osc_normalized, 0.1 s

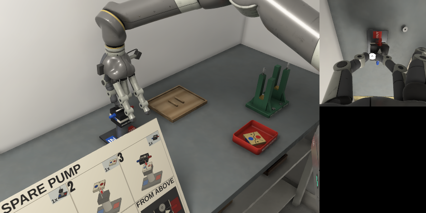R 741 -225 148, 0 -1 -100, -85 52 -1, 16, tips 0 -22 176, 30 118 163, 0 18 177, -30 120 161. Base. Camera 346 670 803, 22 -79 -57, -96 -29 3

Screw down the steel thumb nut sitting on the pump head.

[0.000, 0.000, 0.000, -0.001, -0.002, -0.275, 1.00, 0.000, 0.000, 0.000, 0.000, -0.015, 0.009, 0.000, 0.000, 0.000, 0.000, -0.014, 0.012, 0.000, 0.000, 0.000]
